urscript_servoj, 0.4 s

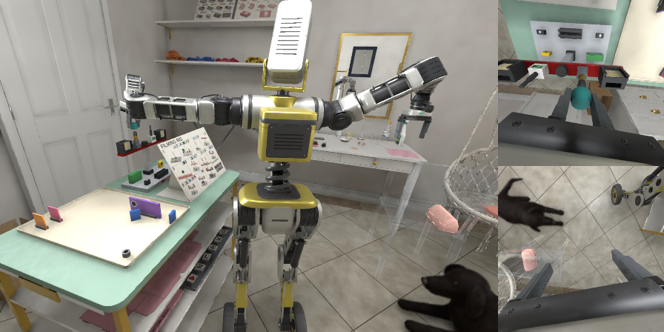R joints 29 129 -54 84 -54 78 143, 192 -649 338, 0 0 -100, 0 100 0, 110. L joints 95 92 -79 71 -103 96 -141, 333 677 311, 10 18 -98, -88 48 0, 34. Torso joints 445. Base. Camera -798 163 560, 93 -6 -37, -5 -100 4
servoj([0.5052, 2.2479, -0.9491, 1.4593, -0.9415, 1.3593, 2.4904]) # right
rq_move(0) # right
servoj([1.6609, 1.6028, -1.3860, 1.2465, -1.7972, 1.6726, -2.4609]) # left
rq_move(175) # left
set_torso([0.445])
set_base([0.000, 0.000, 0.0000])

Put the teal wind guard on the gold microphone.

servoj([1.6525, 1.6087, -1.3932, 1.2574, -1.7904, 1.6595, -2.4523]) # left
rq_move(198) # left
set_base([0.000, 0.000, 0.0003])
